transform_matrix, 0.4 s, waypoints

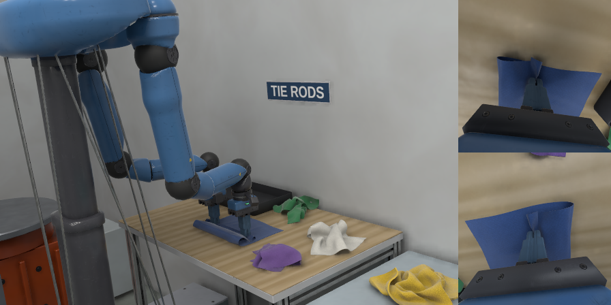R 419 -85 879, 0 0 -100, -100 2 0, 2. L 423 98 879, 0 0 -100, 100 -1 0, 2. Base. Camera -632 -1452 1544, 58 78 -22, 79 -61 -9
right matrix: -0.022 -1.000 0.003 0.419 -1.000 0.022 -0.004 -0.085 0.004 -0.003 -1.000 0.879; gripper: 0.002
left matrix: 0.013 1.000 0.002 0.423 1.000 -0.013 0.004 0.098 0.004 0.002 -1.000 0.879; gripper: 0.002
base: 0.000 0.000 0.000

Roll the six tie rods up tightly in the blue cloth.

right matrix: -0.021 -1.000 0.002 0.412 -1.000 0.021 -0.006 -0.085 0.006 -0.002 -1.000 0.878; gripper: 0.005
left matrix: 0.014 1.000 0.002 0.416 1.000 -0.014 0.006 0.097 0.006 0.002 -1.000 0.878; gripper: 0.005
